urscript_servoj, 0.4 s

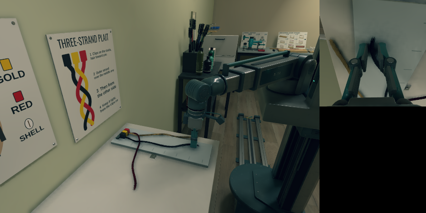R joints -50 88 57 57 0 -88 43, 417 441 809, 0 0 -100, -12 99 0, 18. Torso joints 567. Base. Camera 314 1060 1271, 34 -83 -43, -93 -37 -2
servoj([-0.8764, 1.5343, 0.057, 0.057, 0.0014, -1.5333, 0.7548])
rq_move(207)
set_torso([0.567])
set_base([0.000, 0.000, 0.0000])

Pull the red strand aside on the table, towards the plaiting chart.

servoj([-0.8825, 1.5687, 0.066, 0.066, 0.0013, -1.5681, 0.8350])
set_base([0.000, 0.000, 0.0001])
